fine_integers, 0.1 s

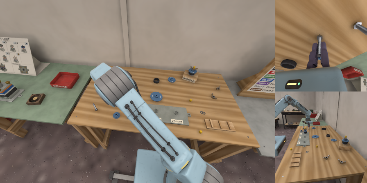R 467 458 48, -1 0 -100, -73 68 1, 8. Base. Camera 17 194 653, 65 8 -76, 12 -99 0
46686,45817,4838,12546,-28704,-71,786,0,0,0

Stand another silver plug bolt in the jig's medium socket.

46689,45771,5237,12545,-28708,-78,0,4,-17,0
